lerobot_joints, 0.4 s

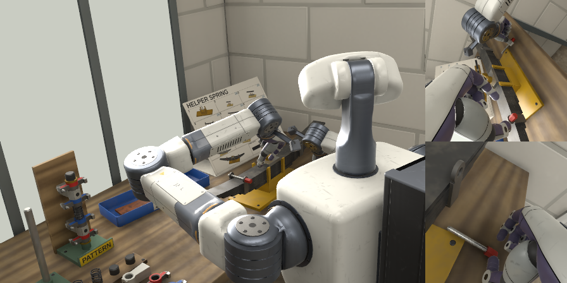R joints 43 47 -35 89 20 -97 95, 618 -447 823, 20 5 -98, 25 -97 0, 14, tips 17 27 106, 17 68 108, 6 44 75, -10 40 66, -22 39 59. L joints 95 10 -80 104 61 -73 16, 500 -132 1017, 44 13 -89, -29 96 -1, 22, tips 15 -21 125, 15 -73 126, 7 -44 74, -10 -40 66, -22 -39 59. Torso joints 607. Base. Camera -501 608 1598, 80 -46 -38, -52 -85 -9
{"right_j1.pos": 42.7, "right_j2.pos": 47.2, "right_j3.pos": -34.8, "right_j4.pos": 89.5, "right_j5.pos": 20.2, "right_j6.pos": -96.8, "right_j7.pos": 95.2, "right_grip.pos": 15, "right_thumb_x.pos": 17.2, "right_thumb_y.pos": 26.7, "right_thumb_z.pos": 106.4, "right_index_x.pos": 17.3, "right_index_y.pos": 67.9, "right_index_z.pos": 108.0, "right_middle_x.pos": 6.4, "right_middle_y.pos": 43.6, "right_middle_z.pos": 74.8, "right_ring_x.pos": -9.7, "right_ring_y.pos": 39.9, "right_ring_z.pos": 65.5, "right_little_x.pos": -21.5, "right_little_y.pos": 39.2, "right_little_z.pos": 59.4, "left_j1.pos": 95.1, "left_j2.pos": 9.6, "left_j3.pos": -79.8, "left_j4.pos": 104.1, "left_j5.pos": 60.8, "left_j6.pos": -72.9, "left_j7.pos": 16.1, "left_grip.pos": 23, "left_thumb_x.pos": 14.9, "left_thumb_y.pos": -21.2, "left_thumb_z.pos": 124.6, "left_index_x.pos": 15.3, "left_index_y.pos": -72.8, "left_index_z.pos": 125.6, "left_middle_x.pos": 6.6, "left_middle_y.pos": -43.7, "left_middle_z.pos": 74.2, "left_ring_x.pos": -9.9, "left_ring_y.pos": -40.2, "left_ring_z.pos": 65.9, "left_little_x.pos": -21.7, "left_little_y.pos": -39.4, "left_little_z.pos": 59.1, "t1.pos": 606.7, "forward.pos": 0.0, "left.pos": 0.0, "turn_left.pos": 0.0}

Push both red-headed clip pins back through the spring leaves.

{"right_j1.pos": 41.4, "right_j2.pos": 47.0, "right_j3.pos": -36.2, "right_j4.pos": 88.2, "right_j5.pos": 19.7, "right_j6.pos": -94.5, "right_j7.pos": 97.1, "right_grip.pos": 15, "right_thumb_x.pos": 17.2, "right_thumb_y.pos": 26.4, "right_thumb_z.pos": 106.7, "right_index_x.pos": 17.3, "right_index_y.pos": 67.1, "right_index_z.pos": 108.2, "right_middle_x.pos": 6.4, "right_middle_y.pos": 43.6, "right_middle_z.pos": 73.8, "right_ring_x.pos": -9.7, "right_ring_y.pos": 39.9, "right_ring_z.pos": 65.9, "right_little_x.pos": -21.4, "right_little_y.pos": 39.2, "right_little_z.pos": 59.1, "left_j1.pos": 95.1, "left_j2.pos": 9.6, "left_j3.pos": -79.8, "left_j4.pos": 104.1, "left_j5.pos": 60.7, "left_j6.pos": -72.8, "left_j7.pos": 16.1, "left_grip.pos": 23, "left_thumb_x.pos": 14.8, "left_thumb_y.pos": -20.8, "left_thumb_z.pos": 124.5, "left_index_x.pos": 15.2, "left_index_y.pos": -72.6, "left_index_z.pos": 125.6, "left_middle_x.pos": 6.6, "left_middle_y.pos": -43.8, "left_middle_z.pos": 74.3, "left_ring_x.pos": -9.9, "left_ring_y.pos": -40.2, "left_ring_z.pos": 66.1, "left_little_x.pos": -21.5, "left_little_y.pos": -39.4, "left_little_z.pos": 59.1, "t1.pos": 607.2, "forward.pos": 0.0, "left.pos": 0.0, "turn_left.pos": 0.0}
